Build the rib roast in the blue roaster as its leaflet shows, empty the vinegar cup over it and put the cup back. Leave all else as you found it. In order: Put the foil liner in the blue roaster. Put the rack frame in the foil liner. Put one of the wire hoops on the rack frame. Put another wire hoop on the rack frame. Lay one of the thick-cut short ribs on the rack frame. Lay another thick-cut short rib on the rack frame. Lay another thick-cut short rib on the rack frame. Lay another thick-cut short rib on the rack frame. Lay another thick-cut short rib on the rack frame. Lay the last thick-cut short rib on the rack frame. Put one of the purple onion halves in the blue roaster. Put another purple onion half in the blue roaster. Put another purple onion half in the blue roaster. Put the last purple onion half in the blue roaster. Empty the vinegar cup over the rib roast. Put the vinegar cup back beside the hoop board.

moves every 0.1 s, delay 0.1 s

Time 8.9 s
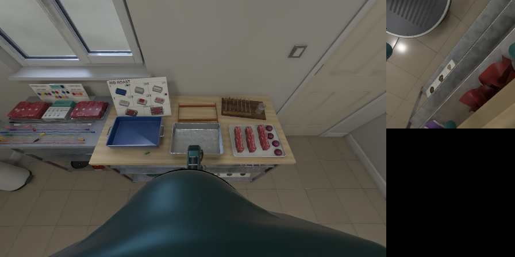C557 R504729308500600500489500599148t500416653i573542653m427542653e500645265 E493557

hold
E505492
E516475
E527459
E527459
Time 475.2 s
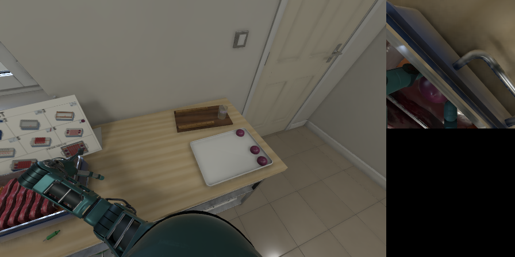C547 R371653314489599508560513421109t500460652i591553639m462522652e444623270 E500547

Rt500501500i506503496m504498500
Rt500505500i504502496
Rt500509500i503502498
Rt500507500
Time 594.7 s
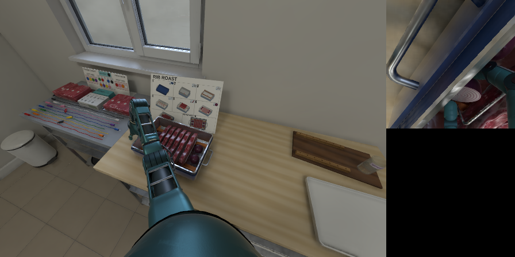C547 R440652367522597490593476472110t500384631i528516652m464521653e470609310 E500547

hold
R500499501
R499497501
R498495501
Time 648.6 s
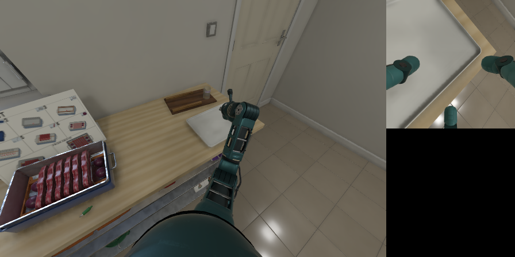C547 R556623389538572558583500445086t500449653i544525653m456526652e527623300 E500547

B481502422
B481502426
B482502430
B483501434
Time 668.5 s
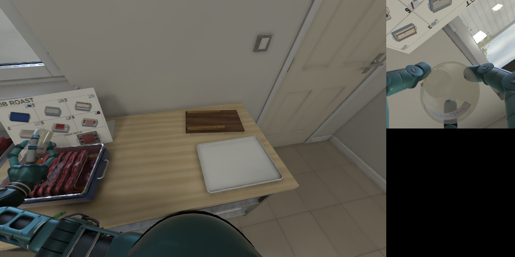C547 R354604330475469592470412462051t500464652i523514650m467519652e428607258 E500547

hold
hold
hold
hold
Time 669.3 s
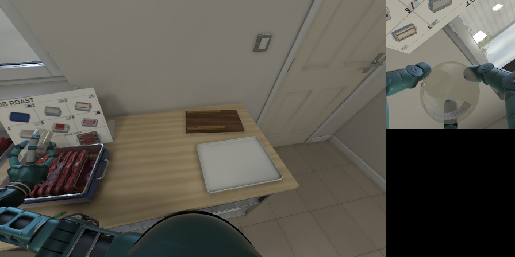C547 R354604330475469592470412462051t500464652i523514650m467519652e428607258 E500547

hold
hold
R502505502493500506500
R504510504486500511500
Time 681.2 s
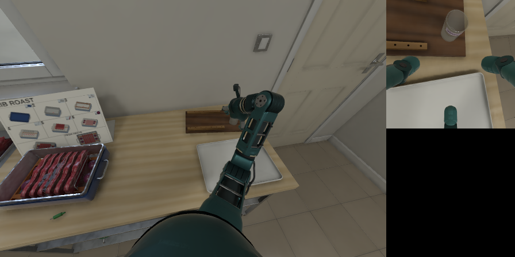C547 R554611375522582553591502459085t500449652i544525652m456526652e537616302 E500547

done
